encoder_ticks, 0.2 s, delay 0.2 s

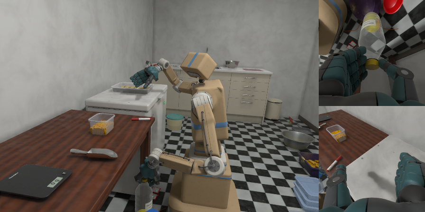R joints 57 69 126 87 -80 107, 567 -177 979, 60 55 -58, 69 -72 3, 156, tips 0 -96 181, 43 93 184, 14 93 184, -14 93 184, -43 93 184. L joints -11 38 119 53 -67 -128, 394 298 441, 33 -37 -87, 75 66 0, 33, tips 0 32 179, 43 -26 184, 14 -26 184, -14 -27 184, -43 -26 184. Torso joints 217. Camera 91 1483 1286, 18 -94 -27, -98 -19 3
2692,2834,3478,3040,1138,3266,156,0,-96,181,43,93,184,14,93,184,-14,93,184,-43,93,184,1927,2482,3400,2657,1287,594,33,0,32,179,43,-26,184,14,-26,184,-14,-27,184,-43,-26,184,217

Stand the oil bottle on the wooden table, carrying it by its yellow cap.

2693,2832,3477,3038,1135,3266,156,0,-96,181,43,93,184,14,93,184,-14,93,184,-43,93,184,1768,2733,3461,2835,1485,568,18,0,-7,162,43,-9,178,14,-9,178,-14,-8,177,-43,-9,178,217
